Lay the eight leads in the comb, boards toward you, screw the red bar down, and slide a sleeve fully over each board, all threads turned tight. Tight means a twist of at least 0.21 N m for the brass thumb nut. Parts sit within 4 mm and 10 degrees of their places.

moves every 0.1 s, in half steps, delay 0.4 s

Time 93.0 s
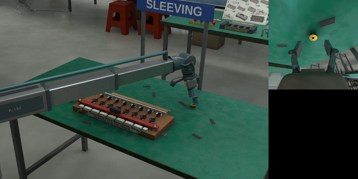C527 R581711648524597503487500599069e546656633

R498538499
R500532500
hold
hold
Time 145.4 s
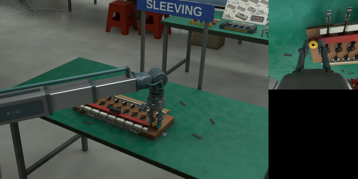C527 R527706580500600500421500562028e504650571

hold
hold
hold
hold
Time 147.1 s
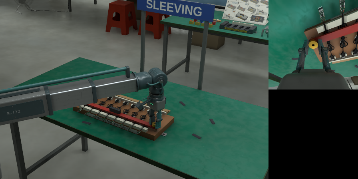C527 R527706580500600500440500580028e503650571

hold
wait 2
R498500499500494500500
R498500499500456500500
R498500499500414500500
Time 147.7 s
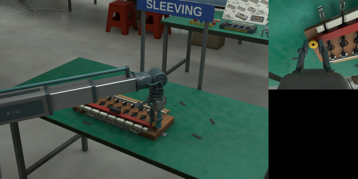C527 R527705580500600500440500580036e503650571

R500500500500380500500
R500500500500370500500
R500500500500400500500
hold
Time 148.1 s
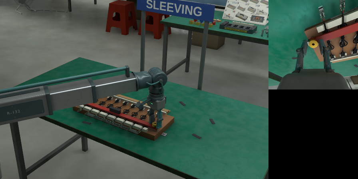C527 R527705580500600500437500577038e503650571

hold
hold
hold
hold
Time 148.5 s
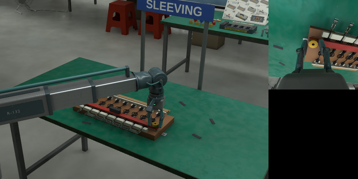C527 R527705580500600500403500525037e503650571

hold
hold
R500502500
R500504500
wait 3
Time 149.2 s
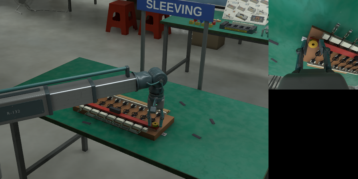C527 R527705580500600501401500515037e503650571

hold
R500500500500506500476
R500500500500514500500
R500500500500520500500
R500500500500522500500
R500500500500516500500
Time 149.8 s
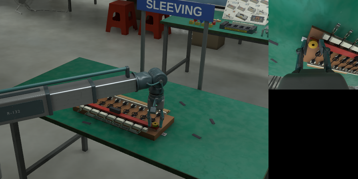C527 R527706580500600500401500515038e503650571

hold
hold
hold
hold
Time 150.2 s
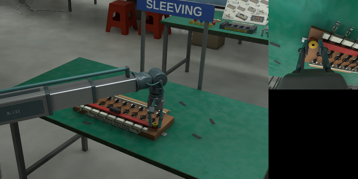C527 R527706580500600500403500523028e503650571

R500498500500512500500
R500498500500524500500
R500498500500542500500
R500498500500554500500
R500498500500554500500
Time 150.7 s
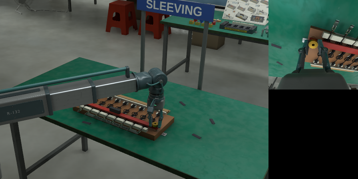C527 R527706580500600500404500527028e503650571

R501498503500550500500
hold
R500498500500520500500
hold
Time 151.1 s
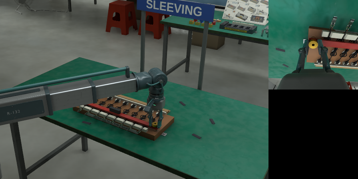C527 R527706580500600500410500543027e503650571

hold
hold
hold
R498498499500516500500
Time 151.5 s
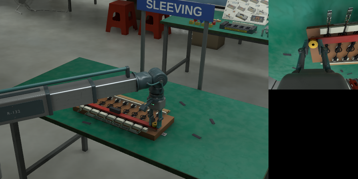C527 R527706580500600500420500560028e503650571

R498498499500528500500
R498498499500530500500
hold
hold
hold
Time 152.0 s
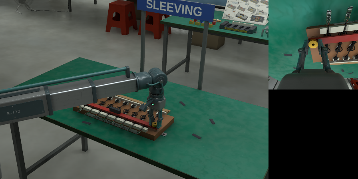C527 R527706580500600500422500562028e503650571

hold
hold
hold
hold
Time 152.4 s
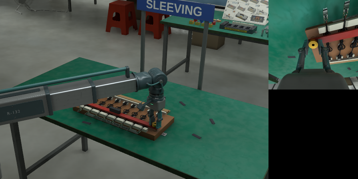C527 R527706580500600500430500571029e503650571

hold
hold
R499496502500526500500
R499496502500546500500
R500496500500548500500
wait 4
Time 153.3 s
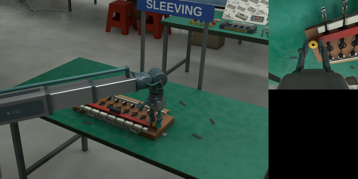C527 R527706580500600500437500578029e503650571

hold
hold
hold
hold
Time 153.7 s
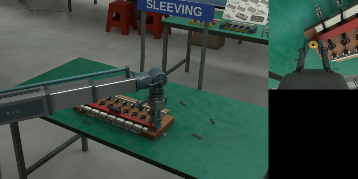C527 R527706580500600500448500585028e503650571

hold
R498496499500500500510
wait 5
R500500500500476500500
R500500500500436500500
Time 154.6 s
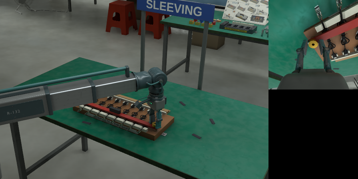C527 R527705580500600500448500585038e503650571

R500500500500394500500
R500500500500370500500
R500500500500382500500
R500500500500422500500
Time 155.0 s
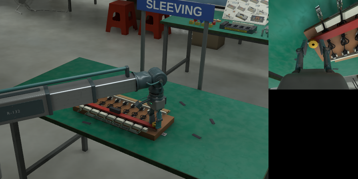C527 R527705580500600500444500583038e503650571

hold
R500500500500486500500
hold
hold
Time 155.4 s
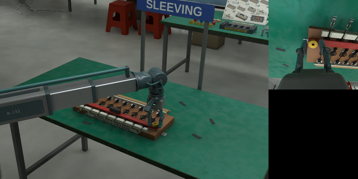C527 R527705580500600500406500534038e503650571

hold
R500500500500510500476
R500500500500520500500
R500500500500528500500
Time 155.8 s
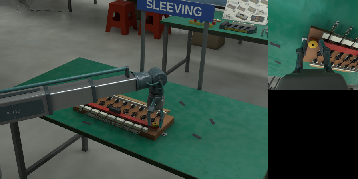C527 R527705580500600500403500524038e503650571

R500500500500528500500
R500500500500522500500
hold
hold
hold
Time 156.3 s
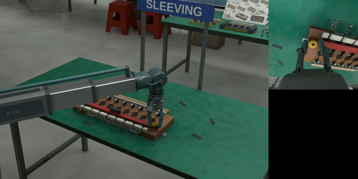C527 R527705580500600500405500531031e503650571

hold
hold
hold
R499502502
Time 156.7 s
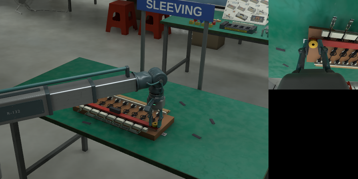C527 R527705580500600500408500540027e503650571

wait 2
R499504502500510500500
R499504502500522500500
R500504500500542500500
R500504500499556502500
R500502500499560502500
R500502500500552500500
R500502500500536500500
hold
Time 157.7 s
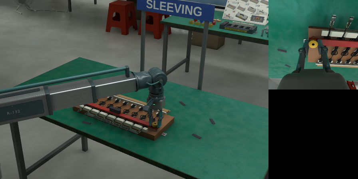C527 R527705580501600500412500547028e503650571

hold
hold
hold
R500500500500526500500
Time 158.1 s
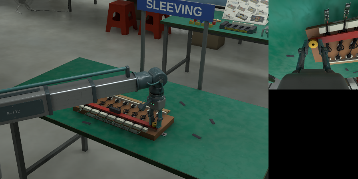C527 R527706580500600500428500569029e503650571

R500500500500546500500
R500500500500546500500
R500500500500530500500
R500500500500514500500
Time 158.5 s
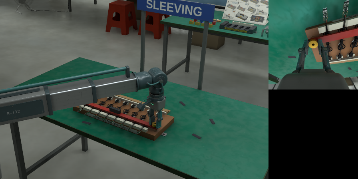C527 R527706580500600500430500572029e504650571

hold
hold
hold
R500498500500500500510
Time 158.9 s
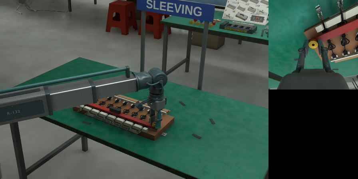C527 R527706580500600500447500585028e503650571

hold
hold
hold
R500500500500494500500
R500502500500456500500
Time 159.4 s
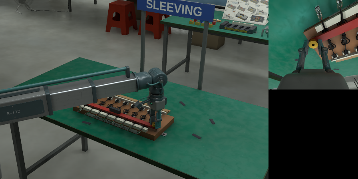C527 R527706580500600500448500585028e504650571

R500502500500414500500
R500500500500380500500
R500500500500370500500
R500500500500400500500
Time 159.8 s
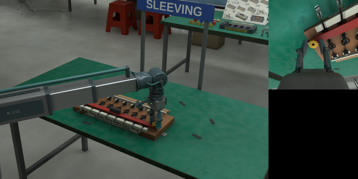C527 R527706580500600500448500585038e504650571

hold
hold
hold
hold
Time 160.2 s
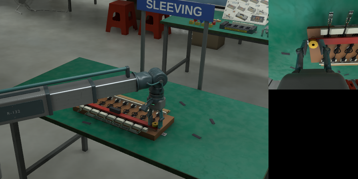C527 R527706580500600500412500548038e504650571

hold
R500500500500510500476
R500500500500518500500
R500500500500526500500
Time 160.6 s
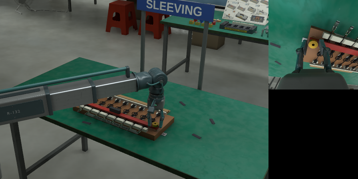C527 R527706580500600500403500524038e504650571

R500500500500528500500
R500500500500522500500
hold
hold
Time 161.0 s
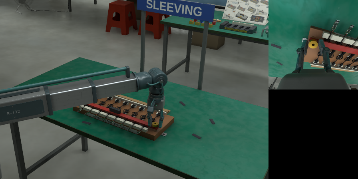C527 R527706580500600500404500529031e504650571

hold
hold
R500500500500512500500
R500500500500524500500
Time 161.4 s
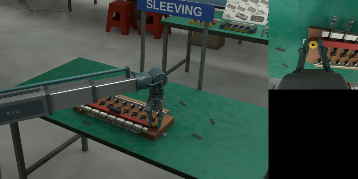C527 R527706580500600500408500539027e504650571

R500500500500542500500
R500500500500556500500
R500498500500560500500
R500498500500552500500
R500498500500534500500
